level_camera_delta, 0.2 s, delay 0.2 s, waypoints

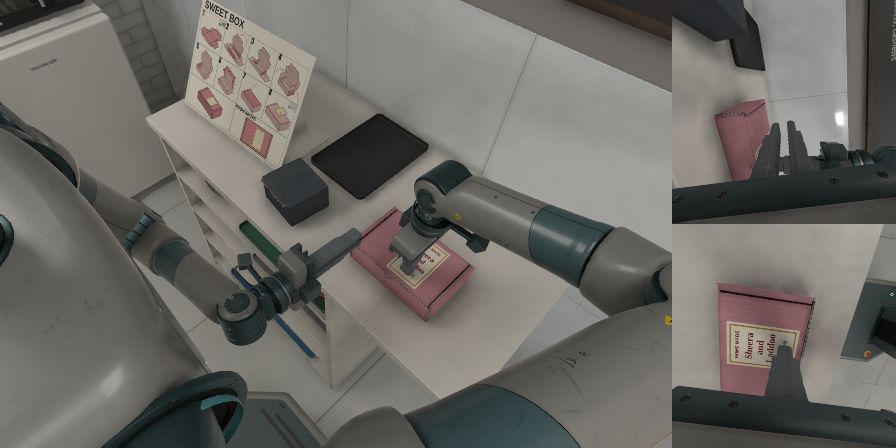R 142 742 441, -7 99 7, -73 0 -69, 0. L 30 689 472, 72 11 68, 8 -99 8, 12. Camera 819, 0 80 59, 100 0 0

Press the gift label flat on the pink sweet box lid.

R500485500500500500500 L500500500500500500500
